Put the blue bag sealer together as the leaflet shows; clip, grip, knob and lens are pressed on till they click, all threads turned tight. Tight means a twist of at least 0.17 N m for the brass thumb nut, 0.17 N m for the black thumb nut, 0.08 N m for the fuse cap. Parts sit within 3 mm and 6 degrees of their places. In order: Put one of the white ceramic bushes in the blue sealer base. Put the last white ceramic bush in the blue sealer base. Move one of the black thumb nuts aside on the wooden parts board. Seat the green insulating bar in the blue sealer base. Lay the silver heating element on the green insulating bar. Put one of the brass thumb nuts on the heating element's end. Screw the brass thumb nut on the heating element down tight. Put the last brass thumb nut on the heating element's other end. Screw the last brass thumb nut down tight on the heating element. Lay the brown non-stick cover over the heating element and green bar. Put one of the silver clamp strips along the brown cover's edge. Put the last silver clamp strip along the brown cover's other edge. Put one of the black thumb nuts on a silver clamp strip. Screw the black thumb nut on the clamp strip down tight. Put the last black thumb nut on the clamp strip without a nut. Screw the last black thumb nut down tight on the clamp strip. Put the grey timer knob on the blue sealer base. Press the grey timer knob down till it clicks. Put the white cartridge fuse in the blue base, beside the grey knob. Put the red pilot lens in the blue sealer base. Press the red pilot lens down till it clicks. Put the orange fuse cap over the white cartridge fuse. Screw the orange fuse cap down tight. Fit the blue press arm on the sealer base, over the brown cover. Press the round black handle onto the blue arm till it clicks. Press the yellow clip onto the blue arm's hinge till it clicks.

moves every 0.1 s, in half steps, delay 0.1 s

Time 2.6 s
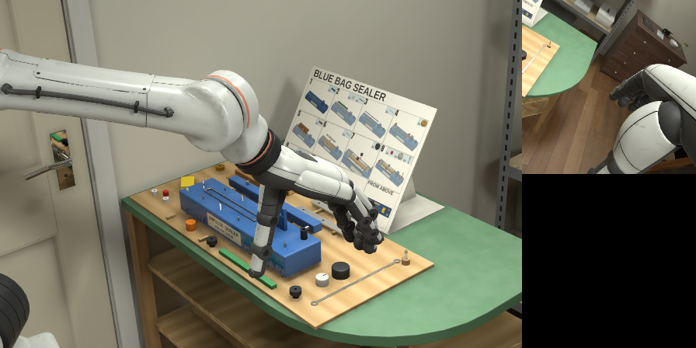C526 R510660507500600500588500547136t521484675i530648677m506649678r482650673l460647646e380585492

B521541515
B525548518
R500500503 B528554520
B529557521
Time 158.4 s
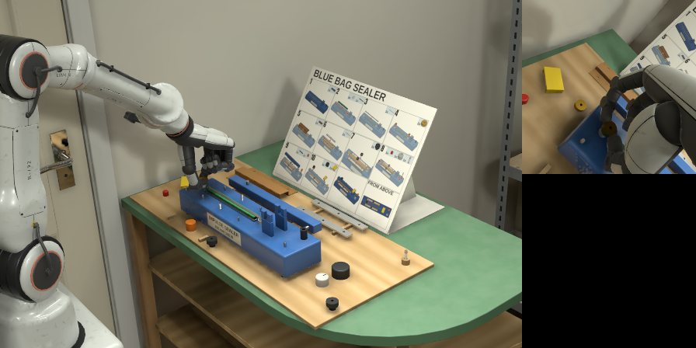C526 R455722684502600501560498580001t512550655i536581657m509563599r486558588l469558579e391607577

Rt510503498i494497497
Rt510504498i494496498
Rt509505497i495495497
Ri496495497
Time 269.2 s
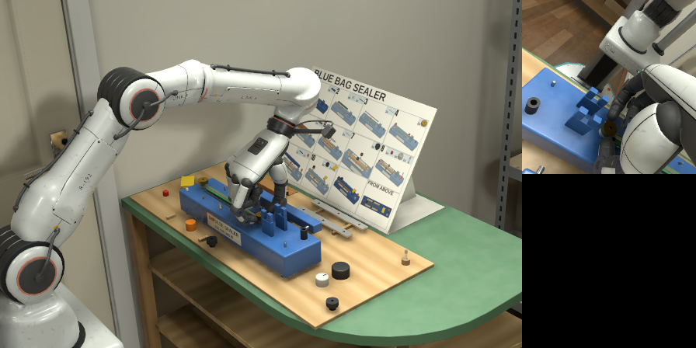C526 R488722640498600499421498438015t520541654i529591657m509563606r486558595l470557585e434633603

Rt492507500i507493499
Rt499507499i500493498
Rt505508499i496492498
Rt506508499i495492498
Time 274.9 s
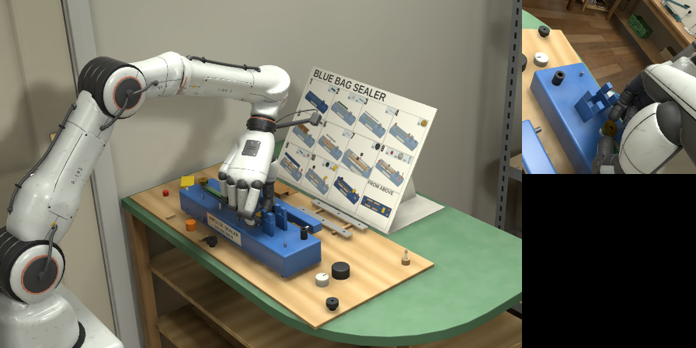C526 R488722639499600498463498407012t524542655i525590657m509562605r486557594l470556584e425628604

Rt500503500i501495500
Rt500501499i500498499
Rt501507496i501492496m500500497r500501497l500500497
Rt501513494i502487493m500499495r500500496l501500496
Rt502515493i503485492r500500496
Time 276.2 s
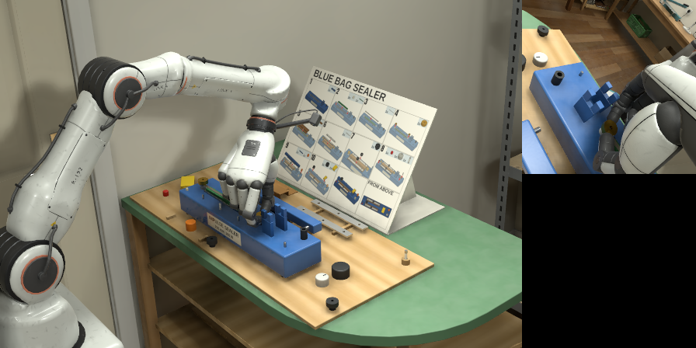C526 R488722639499600498461498408006t525546654i526585656m509562592r486558583l470558575e426628605

R500498497500518500500m500502498r500502498l500501498
R500498497500520500500
R501498499501520499500m500501498r500502499
R499498499501518499500
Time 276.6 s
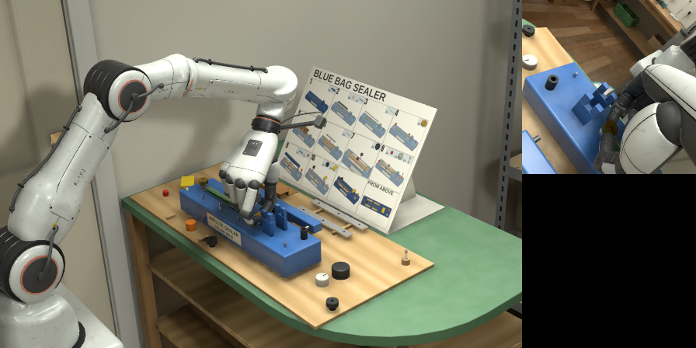C526 R488722639499600498450497413007t523546654i526585656m509564590r486559580l469559573e428630605

R499498499501518501500
R500498500501520501500
R501498499500520500500
R499498499500520500500t505515494r499501499
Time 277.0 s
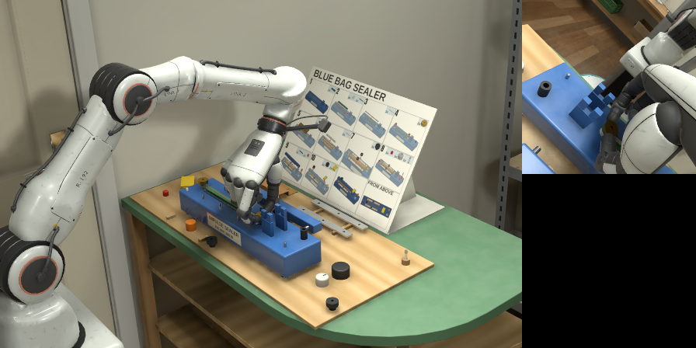C526 R488722639499600498438498421006t522547654i526585656m509564589r486560580l469559572e430631604

R500498500501520501500
R500498500501520501500
R500498497500520500500
R499498499501520499500
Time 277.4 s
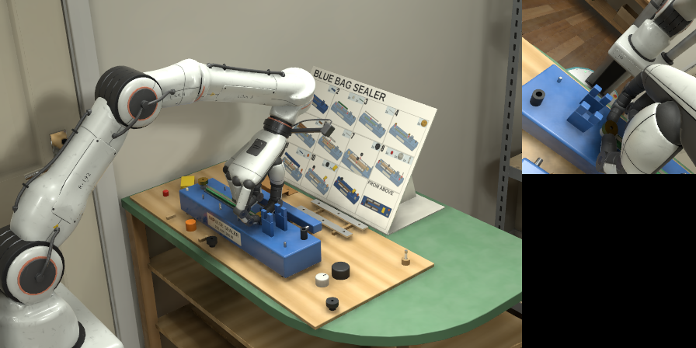C526 R488722639498600498427498431006t521547654i526585656m509564589r485561580l469559572e433633604

R500498500501520499500t507515493
R500498500501520501500
R501498499501520501500
R501498499500520500500
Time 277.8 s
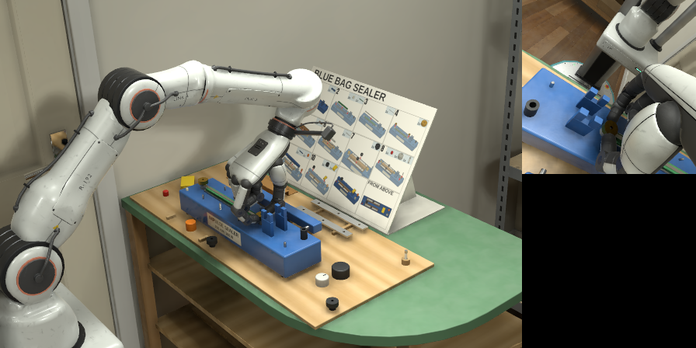C526 R488722640498600499418498443006t522547654i526585656m509564589r485561580l469559572e434633603

R500496497500520500500
R500496497500520500500
R501498499501520499500
R501498499501522499500
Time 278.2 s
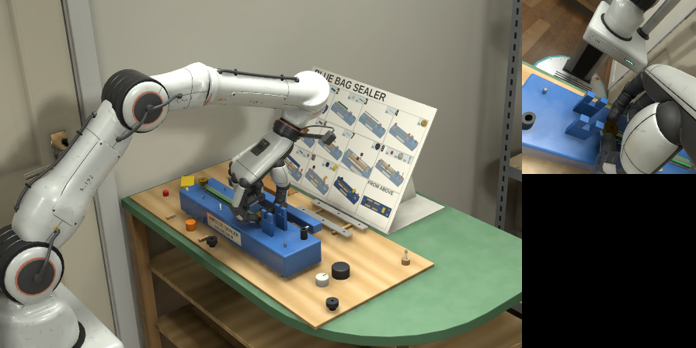C526 R489722640498600499410498457006t522547654i526585656m509564589r485561580l469559572e436634601

R501496499501522501500
R501496499501520501500
R501498499501520501500
R500496497501520499500
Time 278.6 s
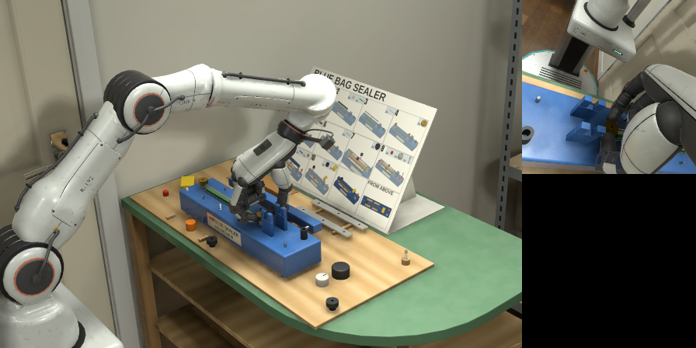C526 R489722640498600499404498471006t522547654i526585656m509564589r485561580l469559572e437634599

R501496499501516499500t507514494
R500498500500510500500
R501498499500508500500
R500496497500508500500
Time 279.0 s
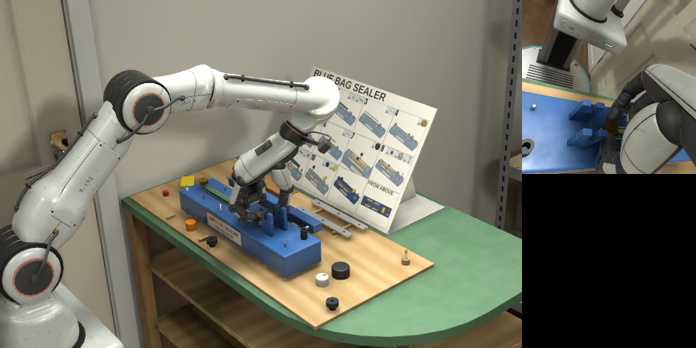C526 R489722640498600499402498480006t523547654i526585656m509564589r485561580l469559572e437633598

R500496497503508500500
R501498499501508501500
R501496499500504500500
hold
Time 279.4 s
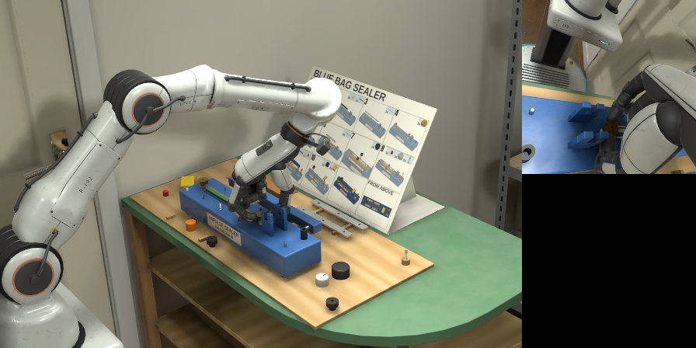C526 R489722640498600500401498485006t523547654i526585656m509564589r485561580l469559572e438633597

hold
R499498499500500500500
hold
Rt508515494
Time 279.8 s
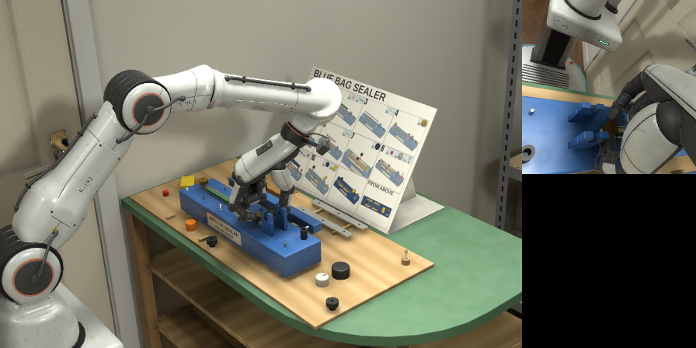C526 R489722640498600500401498484006t523547654i526585656m509564589r485561580l469559572e437633597

hold
Rt506513495i501488495
Rt502505498i500495498
Rt499500500i501500500
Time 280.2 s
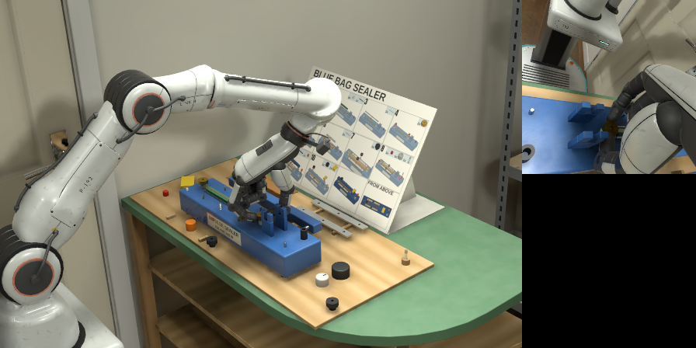C526 R489722640498600500401498484007t523546654i525585656m509564589r485561580l469559572e437633597

Rt500499500i501501500
Rt500499500i500501500
Rt501498500i500502500r501500500l499500500
Rt501496499i500503499
Ri500503499
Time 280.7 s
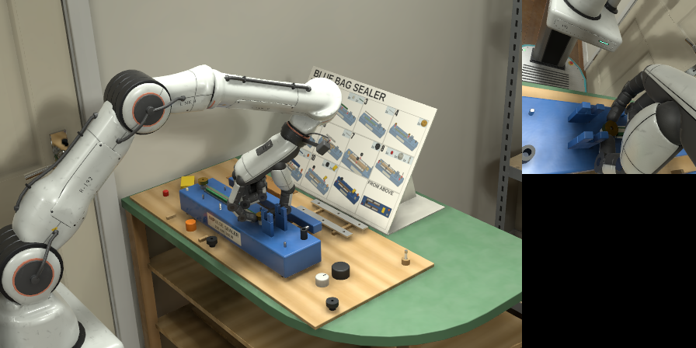C526 R489722640498600500401498485011t523544654i526588657m509564589r486561580l468559572e437633597

Rt500499500i499503500m500499502r500499501l501499501
Rt501500501m500499508r499499502l501500502
Rm500497510r499497509l501498504
R499498499500486500500i499500500m499498510r500498506l502497508
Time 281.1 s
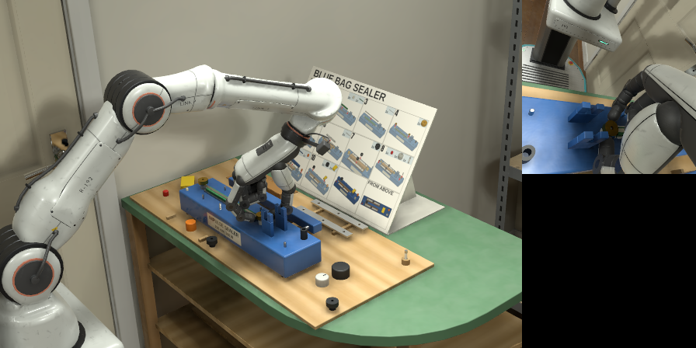C526 R489722640498600500401498485014t523542654i526591656m509563592r486560581l468559573e437633597

R497498497500464500500i499500500m499500508r500499504l501499504
R496500498499440499500m500501506r500500503l501500502
R496500498499420499500l500500502
R496500498499412499500r500500503
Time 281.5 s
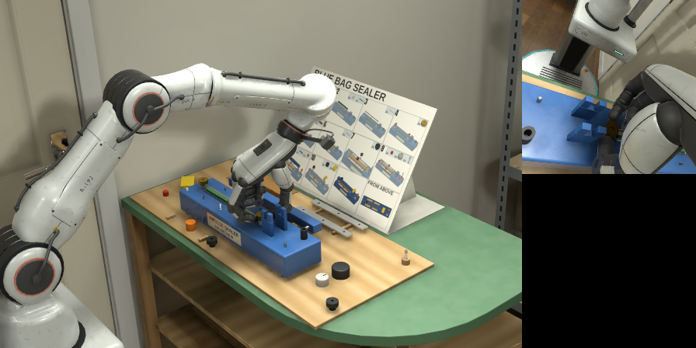C526 R489722639499600500412499453014t524541655i525592656m509562604r486558588l469557579e435633602

R494498497497410500500r500500503l500500502
R496498496497422500500r500500503l501500502
R497498497497442500500r500500503l501500502
R500498497497468500500r500499502l501500502
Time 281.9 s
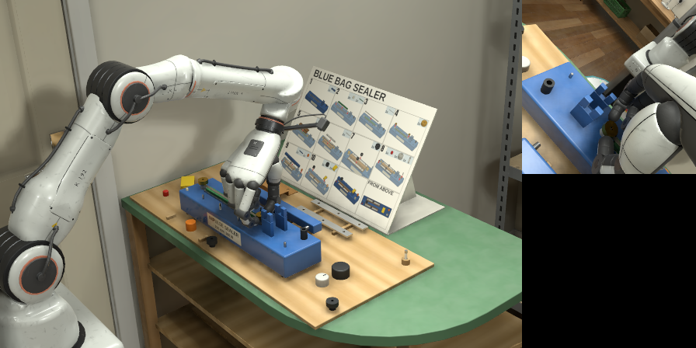C526 R488722639499600499454499411014t524541655i524592656m509562605r486558592l469556582e426628604

R499498499499488499500l500499502
hold
hold
Rt500502500i500499500l501500500
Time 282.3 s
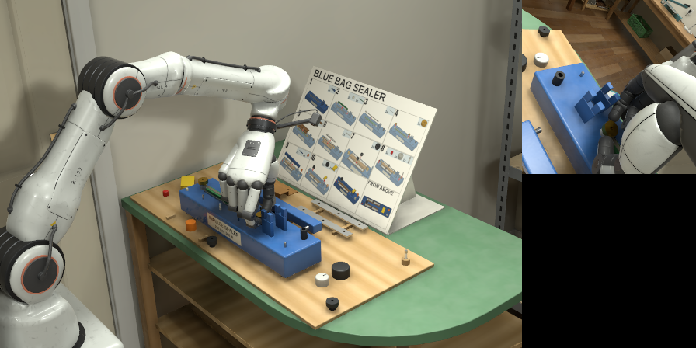C526 R488722639499600498463498407014t524541655i524592656m509562605r486557594l469555584e425628604

Rt500505500i500495500
hold
Ri500495500
Rt500498500i500495500
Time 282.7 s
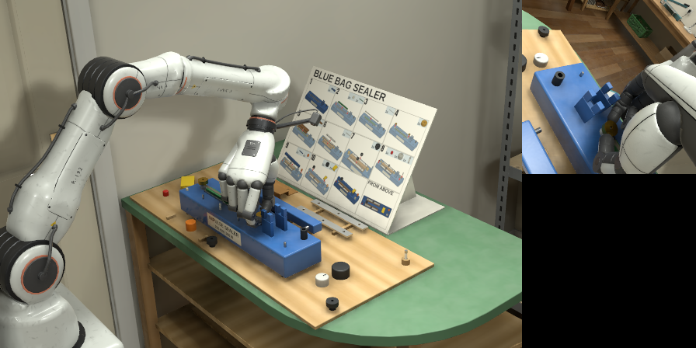C526 R488722639499600498463498407008t524545655i525587657m509562605r486557594l470555584e425628604

Rt500499499i500499499
Rt501506497i501494497m500500498r500501497l500500498
Rt501513495i502489494m500500495r500500496l501500496
Rt502516494i503486493r500500496
Rt502514494m500500495r500500496l501501496
Rt502515494i503485493m500500496r500500496l501501496
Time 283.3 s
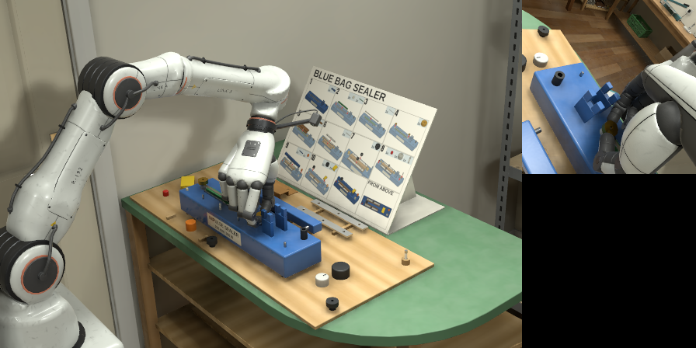C526 R488722639499600498463498407006t524546654i525585656m509562600r486557590l470555581e425628604

Rm500500496r500501496
Rm500500496r500501496l500501497
Rm500500496r500501496l500501497
R500498497500506500500m500500496r500501496l500501497
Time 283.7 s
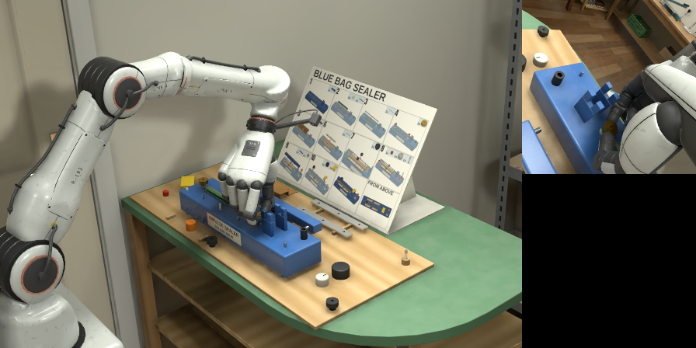C526 R488722639499600498463498407005t525547654i526585656m509562594r486558585l470557576e425628604

R500498497500514500500m500501496r499501497l500501497
R500498497500520500500
R500498497500520500500m500502498r499502498l500501499
R500498497501520501500
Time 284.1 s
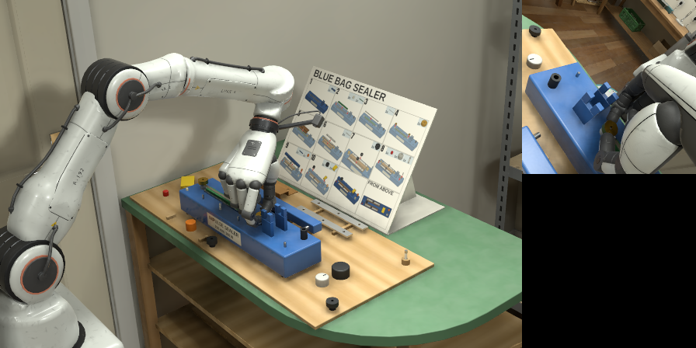C526 R488722639499600498455498411006t524547654i526584656m509563590r486558581l469558573e427629605

R499498499501520501500
R499498499500520500500r500502499
R499498499501520499500
R499498499501520499500
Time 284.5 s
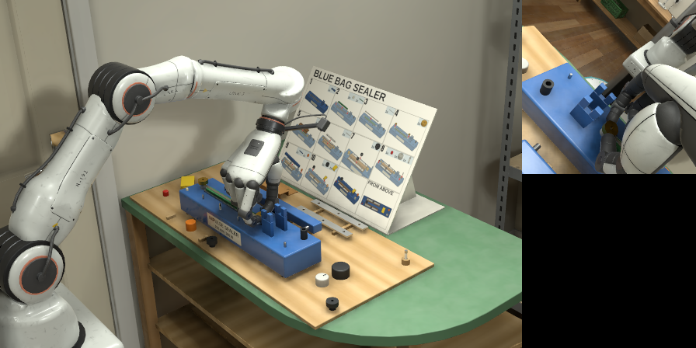C526 R488722639499600498442497419006t522547654i526584656m509564589r486560580l469559573e430631605

R499498499501520501500
R497498500501522501500t507516494
R497498500500520500500
R499498499500516500500
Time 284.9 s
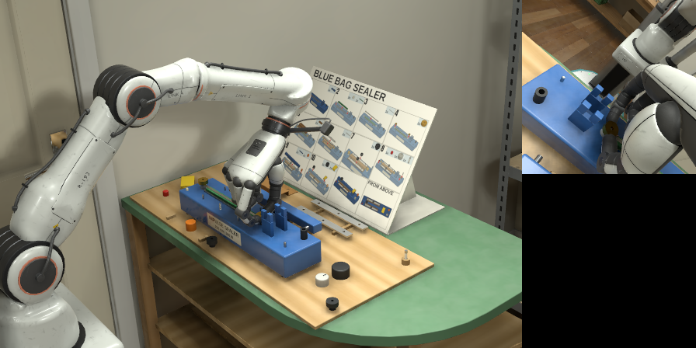C526 R488722639499600498429498429006t520547654i527584656m509564589r486561580l469559573e432632604

R499498499500512500500
R499498499500508500500
R499498499501508499500t509516493
R499498499501508499500
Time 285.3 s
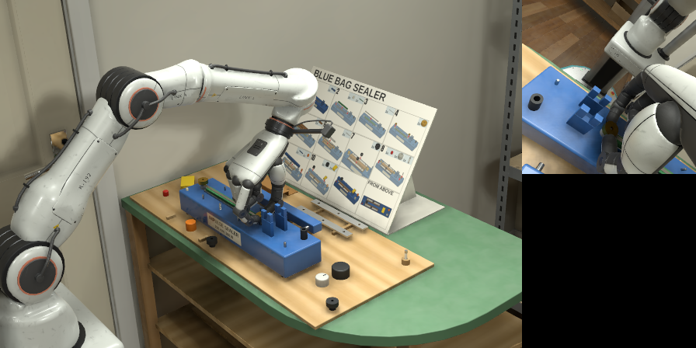C526 R488722639498600498425497434006t520547654i527584656m509564589r486561580l469559573e433633604

R499498499500508500500
R499498499500500500500
hold
hold
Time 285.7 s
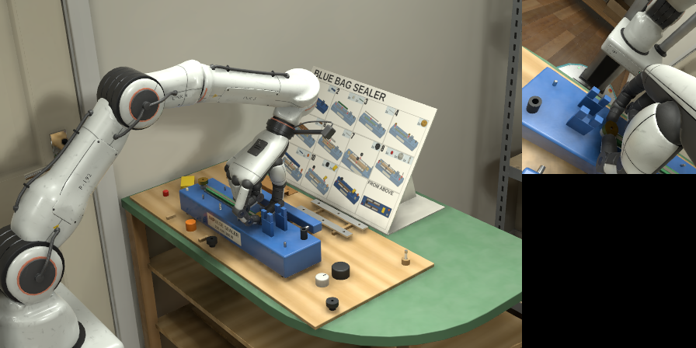C526 R488722639499600498423498436007t521546654i527584656m509564589r486561580l469559573e433633603

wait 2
Rt508514494i501487494
Rt504507498i500494498
Rt500499500i501500500
Ri501501500
Rt500499500i500501500
Rt501498500i500502500
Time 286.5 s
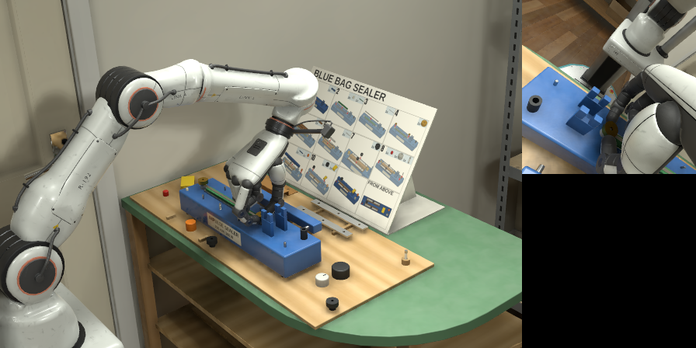C526 R488722639499600498424498436009t520544654i527586657m509564589r486561580l469559573e433633603

Rt501496499i500503499
Rt502495500i498506499m500498507r500497504l500499502
Rt503497500i498505500m500499508r500496506l501497508
Rt502500501m500500508r500499507l500498505
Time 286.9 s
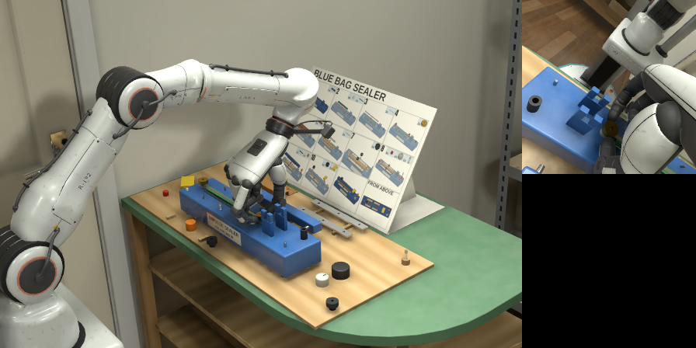C526 R488722639499600498423498436016t522540654i526591656m509563593r486559582l469558574e433633603

Rm499500508r500499504
Rt501501500m499499507r500500503l501500502
Rm500499506r500500503l501500502
Rr500500503l501500502
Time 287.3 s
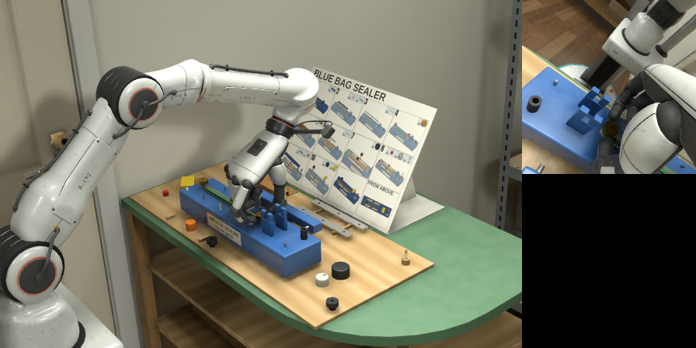C526 R488722639499600498423498436016t524540655i525593656m509562603r486558588l469556579e433633603

Rr500500503l500500502
Rt500499500i499501500r500500503l500500502
R499490499t500497500i499503500r500500503l500500502
R500478500r500499502l501500502
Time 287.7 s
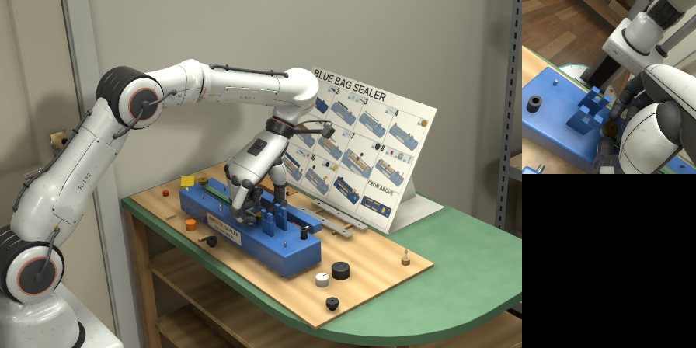C526 R488722639499600498423498436017t524539654i524594656m509562605r486558592l469556582e433633603

R498472507500492500500
R497472517500480500500l501499501
R496480531500464500500l500499501
R498490544500450500500
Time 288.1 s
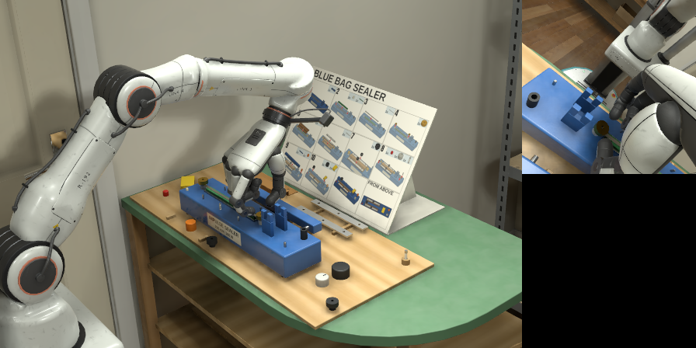C526 R488716643499600499434498425020t524537654i524596656m509562605r486557594l470555584e431633606

R496500551499440499500
R496500556499436499500
R496498559499434499500
R497498558501434499500
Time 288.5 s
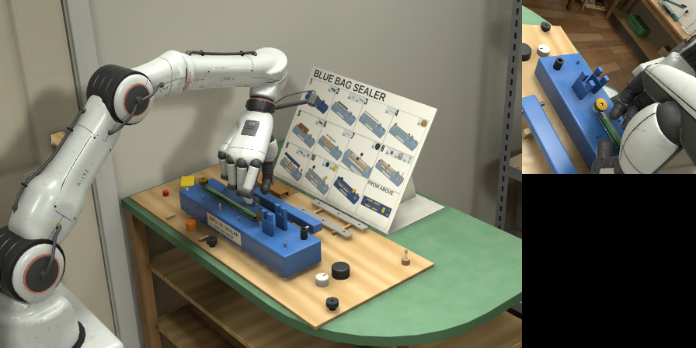C526 R488716654499600498469497405020t524537654i524596656m509562605r486557594l469555584e427634611

R496498556501434499500
R496498556501434499500
R497498558501434499500
R497498558501434499500
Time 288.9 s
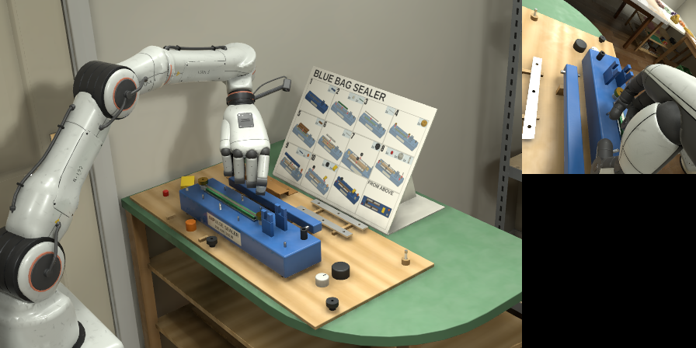C526 R487716669499600497525497403020t524537654i524596656m509562605r486557594l469555584e418633617

R497498558503434497500
R496498556503434497500
R496496556503434497500
R497496555503434497500
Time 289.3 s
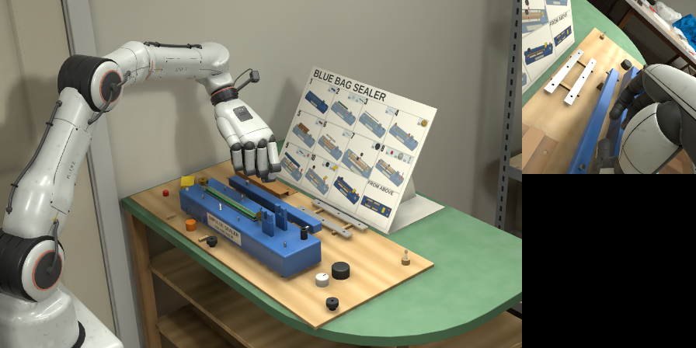C526 R486716682501600497569497428020t524537654i524596656m509562605r486557594l469555584e411628616

R497498555503434500500
R496498556503434500500
R497496558504434499500
R497496555504434499500
